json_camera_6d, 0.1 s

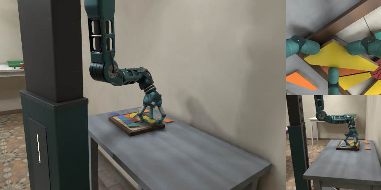R 42 137 1061, -4 97 25, -86 -16 48, 45, tips 0 -31 137, 26 15 137, -26 15 136. Base. Camera 1230, 4 -97 -25
{"arm": {"position": [0.042, 0.137, 1.061], "rotation": [-0.506, 0.200, -0.839, -0.862, -0.158, 0.482], "gripper": 0.045, "thumb": [0.000, -0.031, 0.137], "index": [0.026, 0.015, 0.137], "middle": [-0.026, 0.015, 0.136]}, "base": [0.000, 0.000, 0.000]}

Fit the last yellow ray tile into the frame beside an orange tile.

{"arm": {"position": [0.042, 0.141, 1.061], "rotation": [-0.506, 0.206, -0.837, -0.862, -0.165, 0.480], "gripper": 0.030, "thumb": [0.000, -0.030, 0.137], "index": [0.021, 0.012, 0.134], "middle": [-0.021, 0.012, 0.134]}, "base": [0.000, 0.000, 0.000]}
